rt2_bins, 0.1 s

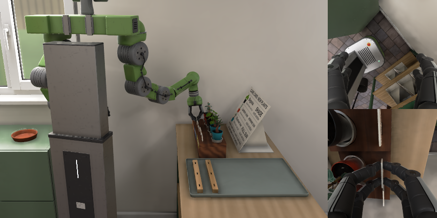R 533 -430 91, 3 -12 -99, -26 96 -12, 0, tips 19 -7 146, 18 6 146, -18 6 146, -18 -7 146. L 340 149 117, 0 0 -100, 87 -49 0, 126, tips 18 74 147, 18 -74 147, -18 -74 147, -18 74 147. Base. Camera -1424 -780 797, 91 26 -31, 27 -96 -1

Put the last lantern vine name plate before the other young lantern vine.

0 128 128 124 128 128 128 254 128 128 128 128 128 128 128 128 128 128 128 128 128 128 128 128 128 128 0 128 128 128 128 128 128 128 128 128 128 128 128 128 128 128
